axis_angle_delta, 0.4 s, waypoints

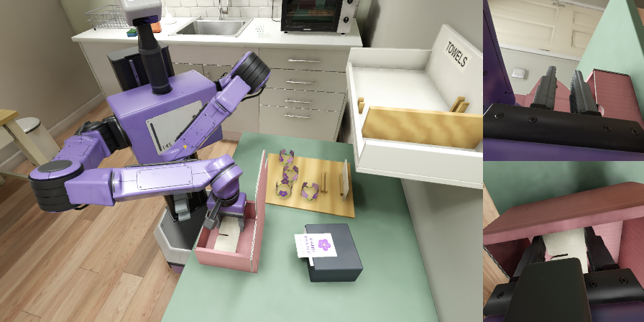R 481 -32 810, 0 0 -100, 73 69 0, 59. L 445 -139 923, 94 -33 0, 0 0 -100, 24. Base. Camera 838 -204 1418, -62 39 -68, 58 82 -6

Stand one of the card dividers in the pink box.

right position: -0.1 -0.6 9.0; rotation: 0.02 -0.01 -1.00 5.1; gripper: 5.6
left position: 0.0 0.0 0.0
